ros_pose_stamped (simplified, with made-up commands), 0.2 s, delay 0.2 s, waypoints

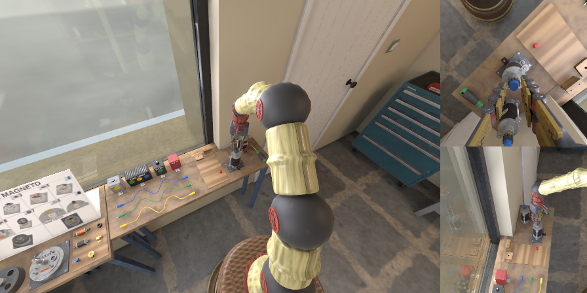R 654 -79 190, 0 0 -100, 46 89 0, 28. Camera 55 172 952, 63 -16 -76, -24 -97 0
pose: {position: {x: 0.6535, y: -0.0787, z: 0.1904}, orientation: {x: -0.235, y: -0.972, z: 0.000, w: 0.000}}
gripper: {position: 0.0280}

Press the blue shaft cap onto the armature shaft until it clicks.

pose: {position: {x: 0.6539, y: -0.0786, z: 0.1787}, orientation: {x: -0.235, y: -0.972, z: -0.002, w: 0.002}}
